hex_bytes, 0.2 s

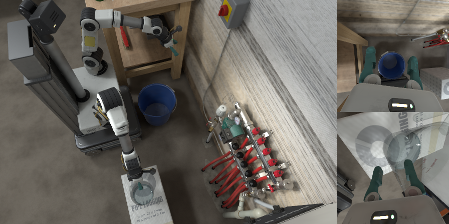R -107 1222 170, 12 93 -34, 29 -36 -88, 48. L 77 1000 880, 56 83 3, 5 0 -100, 72. Camera 1705, 3 90 43, 100 -4 0

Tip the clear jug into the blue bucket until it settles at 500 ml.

8008826A2800800800563800800800800800800000
